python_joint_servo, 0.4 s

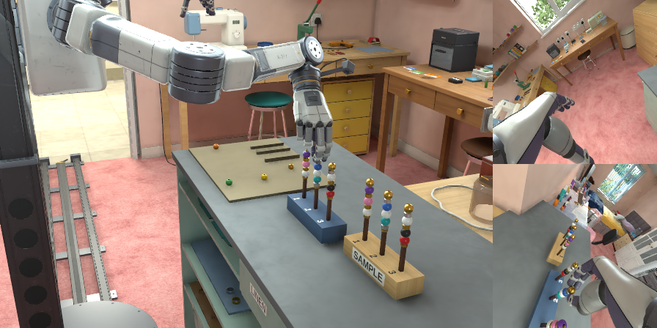R joints 69 61 -74 93 51 -112 128, 520 -473 173, 1 0 -100, -21 -98 0, 12, tips 12 32 124, 24 59 126, 6 60 126, -10 41 57, -22 41 51. L joints 79 73 -51 117 69 -96 52, 500 375 385, 0 0 -100, -96 -29 0, 96, tips 15 12 123, 21 -106 124, 4 -106 125, -13 -107 122, -28 -104 102. Torso joints 760. Base. Camera -22 -1452 591, 33 87 -37, 93 -36 0
right.servo_j([1.208, 1.069, -1.291, 1.627, 0.895, -1.959, 2.225])
right.gripper.move(0.012)
right.move_thumb(0.012, 0.032, 0.124)
right.move_index(0.024, 0.059, 0.126)
right.move_middle(0.006, 0.060, 0.126)
right.move_ring(-0.010, 0.041, 0.057)
right.move_little(-0.022, 0.041, 0.051)
left.servo_j([1.387, 1.283, -0.892, 2.042, 1.203, -1.679, 0.914])
left.gripper.move(0.096)
left.move_thumb(0.015, 0.012, 0.123)
left.move_index(0.021, -0.106, 0.124)
left.move_middle(0.004, -0.106, 0.125)
left.move_ring(-0.013, -0.107, 0.122)
left.move_little(-0.028, -0.104, 0.102)
torso.move(0.760)
base.move(0.000, 0.000, 0.000)

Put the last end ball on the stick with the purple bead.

right.servo_j([1.208, 1.069, -1.292, 1.627, 0.895, -1.958, 2.226])
right.gripper.move(0.025)
right.move_thumb(0.014, 0.027, 0.124)
right.move_index(0.023, 0.067, 0.126)
right.move_middle(0.007, 0.067, 0.126)
right.move_ring(-0.010, 0.040, 0.063)
right.move_little(-0.021, 0.040, 0.056)
